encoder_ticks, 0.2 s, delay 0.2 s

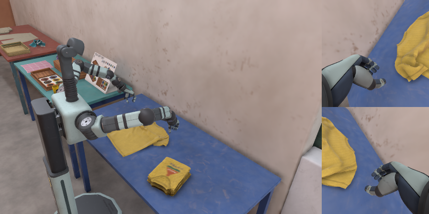R joints 115 40 46 87 26 -11 -60, 602 -197 141, -5 10 -99, 89 46 0, 29, tips 13 18 105, 17 60 105, 4 60 106, -10 61 102. L joints 124 55 41 100 31 -1 -56, 555 282 141, -3 -12 -99, -97 23 0, 29, tips 13 -18 104, 18 -60 106, 3 -60 105, -10 -60 102. Torso joints 735. Base. Camera -253 -1327 1151, 48 71 -51, 83 -55 2
3356,2500,2577,3037,2342,1926,1367,29,13,18,105,17,60,105,4,60,106,-10,61,102,3454,2677,2516,3188,2405,2033,1409,29,13,-18,104,18,-60,106,3,-60,105,-10,-60,102,735,0,0,2048

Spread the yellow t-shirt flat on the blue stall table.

3317,2497,2564,3040,2281,1911,1298,19,13,22,105,17,56,105,4,56,106,-10,56,102,3411,2673,2510,3225,2363,2100,1424,22,13,-22,104,18,-55,105,3,-57,105,-10,-56,102,734,0,0,2048
